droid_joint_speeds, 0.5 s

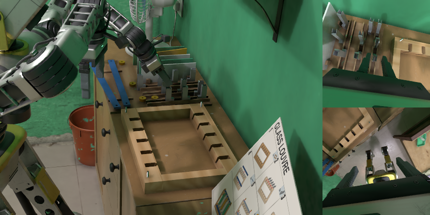R joints 125 21 -83 111 128 -95 94, 278 -24 326, 0 0 -100, 0 -100 0, 110. L joints 24 105 -45 122 -124 44 66, 399 476 107, 55 22 -81, 37 -93 0, 32. Torso joints 377. Base. Camera 638 -1161 941, -13 86 -50, 98 18 5

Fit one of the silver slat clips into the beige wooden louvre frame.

[0.00, 0.00, 0.00, 0.00, 0.00, 0.00, 0.00, 0.00, -0.04, -0.10, -0.09, -0.05, -0.20, -0.04, 0.11, 0.71, 0.000, 0.000, 0.000, 0.000]
